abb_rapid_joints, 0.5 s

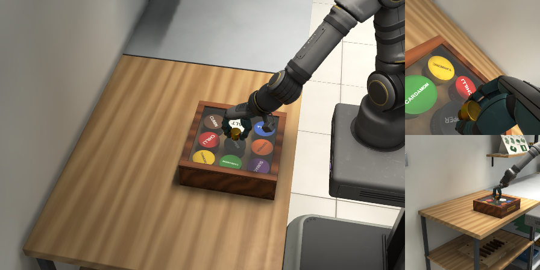R joints -130 -15 -102 133 -78 36 99, 430 112 908, 1 -1 -100, 98 -19 1, 18, tips 14 22 104, 19 55 105, 3 50 105. Torso joints 517. Base. Camera 323 1064 1887, 14 -68 -72, -98 -20 -1
MoveAbsJ [-130.4,-15.2,-102.1,132.9,-78.1,36.3,98.6], vmax, fine, tool0;
g_MoveTo 17.6;
Set_thumb [13.8,22.2,103.9];
Set_index [18.8,54.9,105.1];
Set_middle [2.9,50.0,104.7];
Set_torso [516.8];
Set_base [0.0,0.0,0.0];

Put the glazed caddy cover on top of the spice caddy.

MoveAbsJ [-103.8,-18.5,-72.4,128.9,-66.2,44.8,83.8], vmax, fine, tool0;
g_MoveTo 73.9;
Set_thumb [12.9,-6.3,104.5];
Set_index [18.1,83.4,105.4];
Set_middle [3.8,83.6,105.3];
Set_base [0.0,0.1,0.0];
